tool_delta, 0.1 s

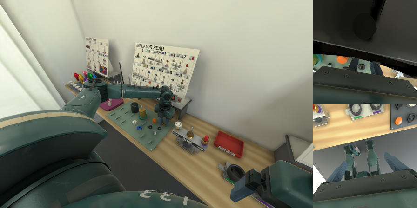R 209 273 22, 0 100 0, 79 0 -61, 110. L 46 473 440, 0 100 0, 79 -1 -61, 30. Base. Camera 489, 0 60 80, 100 0 0

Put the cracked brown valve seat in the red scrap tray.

L500502478500500500500 B500500500
